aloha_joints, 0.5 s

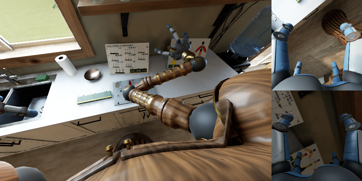R joints -32 54 88 142 24 -104 6, 647 -454 384, 99 -1 -11, 3 -93 37, 195, tips 0 -110 179, 110 0 179, 0 110 179, -110 0 179. L joints 100 102 -38 144 -40 107 -24, 265 361 484, 0 0 -100, 15 -99 0, 195, tips 0 110 179, 110 0 179, 0 -110 179, -110 0 179. Torso joints 428. Base. Camera 101 -19 749, 52 -17 -84, -30 -95 0
[1.737, 1.772, -0.669, 2.510, -0.691, 1.867, -0.414, 1.00, 0.000, 0.110, 0.179, 0.110, 0.000, 0.179, 0.000, -0.110, 0.179, -0.110, 0.000, 0.179, -0.559, 0.934, 1.535, 2.470, 0.414, -1.808, 0.111, 1.00, 0.000, -0.110, 0.179, 0.110, 0.000, 0.179, 0.000, 0.110, 0.179, -0.110, 0.000, 0.179, 0.428, 0.000, 0.000, 0.000]

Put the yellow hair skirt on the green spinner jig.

[1.737, 1.771, -0.671, 2.511, -0.693, 1.867, -0.414, 1.00, 0.000, 0.110, 0.179, 0.110, 0.000, 0.179, 0.000, -0.110, 0.179, -0.110, 0.000, 0.179, -0.481, 0.647, 1.379, 2.448, 0.762, -1.927, 0.205, 1.00, 0.000, -0.110, 0.179, 0.109, 0.000, 0.179, 0.000, 0.109, 0.179, -0.109, 0.000, 0.179, 0.429, 0.000, 0.000, -0.001]
